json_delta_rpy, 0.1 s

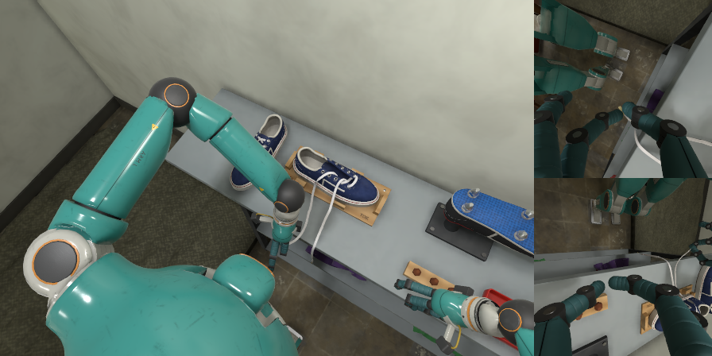R 320 -303 909, -5 48 -88, -4 88 48, 30, tips 0 -32 145, 12 -8 133, -12 37 146. L 290 22 828, -25 -1 -97, 91 32 -24, 30, tips 0 8 145, 12 -72 146, -12 -7 146. Base. Camera 144 -131 1693, 31 31 -90, 54 -84 -10

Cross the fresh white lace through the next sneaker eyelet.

{"right": {"position": {"x": -2.6, "y": -3.1, "z": -0.6}, "rotation": {"roll": -0.1, "pitch": -2.0, "yaw": 3.4}, "grip": 0.24}, "left": {"position": {"x": -2.1, "y": -0.2, "z": -15.8}, "grip": 0.23}}
